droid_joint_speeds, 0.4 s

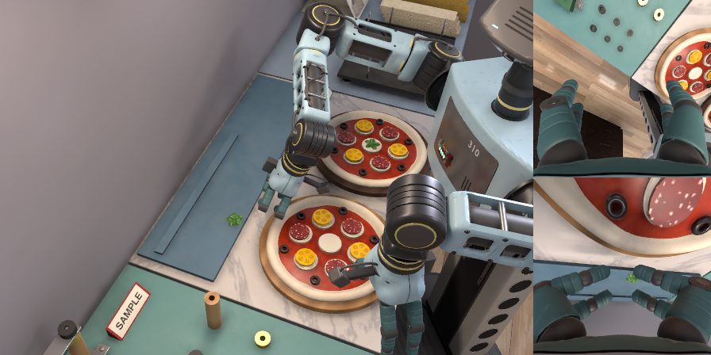R joints 106 28 -104 108 80 -84 15, 489 -82 56, 34 -13 -93, 41 91 2, 24, tips 19 -21 109, 19 20 109, -19 20 109, -19 -20 109. L joints -10 135 27 96 -44 95 -66, 417 318 266, 0 0 -100, 0 -100 0, 112, tips 19 66 131, 19 -66 131, -19 -66 131, -19 66 131. Torso joints 617. Base. Camera 676 659 964, -16 -66 -73, -98 22 2

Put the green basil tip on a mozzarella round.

[-0.08, -0.22, 0.01, -0.56, 0.09, -0.18, 0.32, 0.78, 0.000, 0.000, 0.000, 0.000, 0.000, 0.000, 0.000, 0.000, 0.000, 0.000, 0.000, 0.000, 0.00, 0.00, 0.00, 0.00, 0.00, 0.00, 0.00, 0.00, 0.000, 0.000, 0.000, 0.000, 0.000, 0.000, 0.000, 0.000, 0.000, 0.000, 0.000, 0.000, 0.000, 0.000, 0.000, 0.000]
